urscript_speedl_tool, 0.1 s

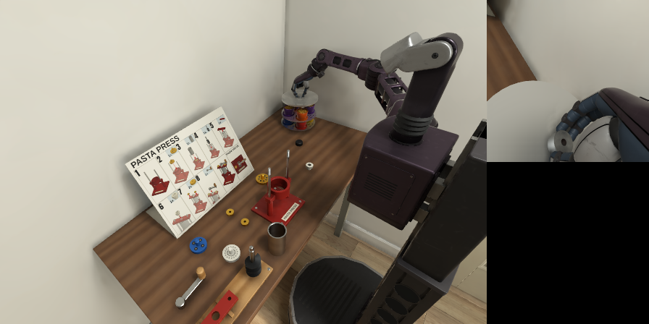R 233 576 1146, 0 100 0, -95 0 30, 18, tips 12 23 104, 21 54 105, 5 54 105, -8 36 47, -18 35 43. Base. Camera 739, -5 65 76, 100 8 0

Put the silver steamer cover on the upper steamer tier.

speedl(in_tool([0.002, 0.000, 0.017, -0.08, -0.03, 0.00]), a=5)
rq_move(245)
set_thumb([0.000, 0.000, 0.000])
set_index([0.000, 0.000, 0.000])
set_middle([0.000, 0.000, 0.000])
set_ring([0.000, 0.000, 0.000])
set_little([0.000, 0.000, 0.000])
set_base([0.000, 0.000, 0.00])
